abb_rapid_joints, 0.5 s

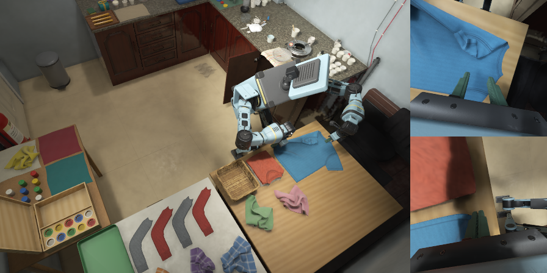R joints 131 39 -94 127 99 -100 -6, 382 -178 822, -9 -22 -97, -99 -6 11, 2. L joints 143 30 -104 85 118 -95 57, 532 167 883, -26 -2 -96, -8 100 0, 40. Torso joints 276. Base. Camera 1033 -1070 2361, -50 27 -83, 44 90 3
T_ROB_R: MoveAbsJ [131.1,39.1,-93.8,127.5,98.7,-99.8,-5.6], vmax, fine, tool0;
T_ROB_R: g_MoveTo 2.0;
T_ROB_L: MoveAbsJ [142.8,30.5,-104.4,85.0,118.4,-94.8,57.0], vmax, fine, tool0;
T_ROB_L: g_MoveTo 40.1;
Set_torso [275.5];
Set_base [0.0,0.0,0.0];

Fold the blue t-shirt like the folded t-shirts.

T_ROB_R: MoveAbsJ [132.5,35.0,-97.3,111.1,107.8,-102.1,-16.9], vmax, fine, tool0;
T_ROB_R: g_MoveTo 0.3;
T_ROB_L: MoveAbsJ [142.7,30.5,-104.5,84.9,118.4,-94.7,57.0], vmax, fine, tool0;
Set_torso [276.4];
Set_base [0.1,0.0,0.0];
